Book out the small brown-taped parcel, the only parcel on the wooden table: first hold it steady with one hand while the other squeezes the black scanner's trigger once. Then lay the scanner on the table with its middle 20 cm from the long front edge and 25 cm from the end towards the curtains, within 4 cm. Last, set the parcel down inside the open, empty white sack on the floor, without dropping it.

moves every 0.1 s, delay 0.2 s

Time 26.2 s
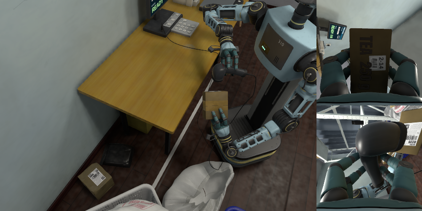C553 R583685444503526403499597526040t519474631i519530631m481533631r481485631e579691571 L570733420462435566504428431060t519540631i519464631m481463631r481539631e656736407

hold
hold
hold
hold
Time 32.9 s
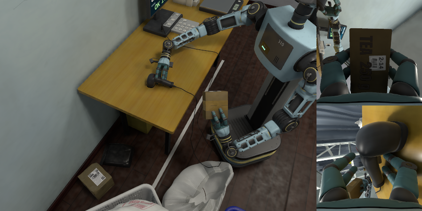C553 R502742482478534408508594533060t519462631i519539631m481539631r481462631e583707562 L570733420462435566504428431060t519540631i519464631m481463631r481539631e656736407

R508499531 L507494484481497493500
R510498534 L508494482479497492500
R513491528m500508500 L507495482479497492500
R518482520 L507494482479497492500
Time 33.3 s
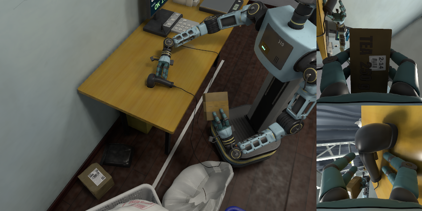C553 R504742489478534409508594533060t519462631i519539631m481540631r481462631e586707568 L571732416457449575500417444060t519540631i519464631m481463631r481539631e664735400

R525467507 L507494482479497493500
R532456497m500495500e514474534 L508494482479497493500e518488477
R539453489500500500500m500492500 L507494482479497493500
R542457484501501500500m500492500 L507494483479497492500
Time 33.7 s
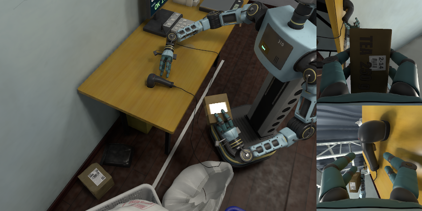C553 R510735495478534409508594533060t519462631i519539631m481547631r481462631e592701579 L573731410451474583494406467060t519540631i519464631m481463631r481539631e671731391

R546469479502503499500 L507494483479497492500
R549481474504505498500 L507494483479497492500
R551492471504507498500 L507494483480498493500
R551498470505508498500 L506494484481498493500
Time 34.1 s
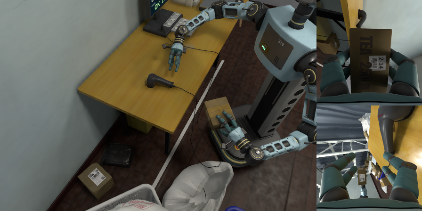C553 R525722489475537410509593535060t519462631i519539631m481539631r481462631e597690588 L575730404447501585485401492060t519540631i519464631m481463631r481539631e677726383

R551500470504507498500 L506495486482498493500
R549500470504507498500 L505495486483497494500
R548502471504507498500 L506495487483497494500
R548505471505508498500 L506495486481497494500
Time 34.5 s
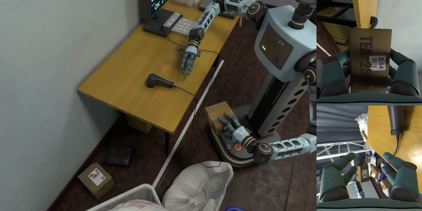C553 R542721479468543415515590540060t519462631i519539631m481539631r481462631e597685590 L577729398446525580476404514060t519540631i519464631m481463631r481539631e681719375

R547510471504508499500 L506494485480498493500
R545518473503508499500 L506494484479498492500
R540525476502506499500 L506494485480497492500
R534530481e528559477 L506495487481497493500
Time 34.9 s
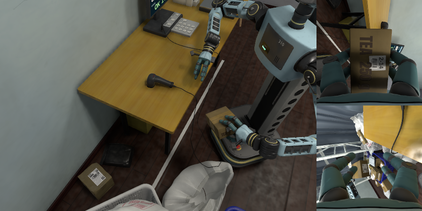C553 R558724468462548421521588544060t519462631i519538631m481539631r481462631e597697585 L579728393446547570468412535060t519540631i519464631m481463631r481539631e683710368

R528532484e559573472 L505495489484498494500
R525536488e595581462 L505496489485498495500
R524543489e623571447 L506495488483498494500
R526551490e629548439 L507495486481498493500
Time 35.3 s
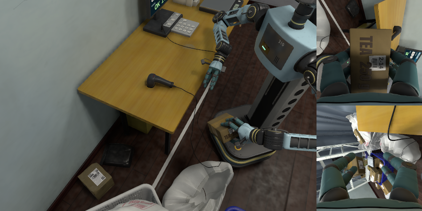C553 R570734461460549423523587544060t519462631i519538631m481539631r481462631e613720576 L580727388449566556460425552060t519540631i519464631m481463631r481539631e684702363

R528557489501502501500e613522442 L506494485479497492500
R530558487e584504453 L506495485479497492500
R530557485e557496466 L505495486478497492500
R528550487e536494477 L505495487479498492500
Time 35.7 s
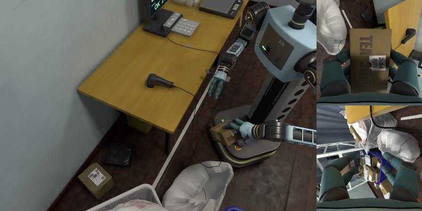C553 R579751456460550423523587544060t519462631i519538631m481539631r481462631e651732557 L583726382454581537452442566060t519540631i519464631m481463631r481539631e683692358

R519532492 L505495487479498492500e489471491
L506495485479497492500
R502503500 L506495485478497493500
L506495485478497493500
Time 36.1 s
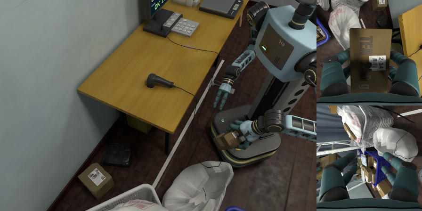C553 R587767452459550424523587544060t519462631i519538631m481539631r481462631e660731551 L584725376461591514446466577060t519540631i519464631m481463631r481539631e680682355

L506495486478497492500
L505495488481497493500
L503496493487498495500
hold
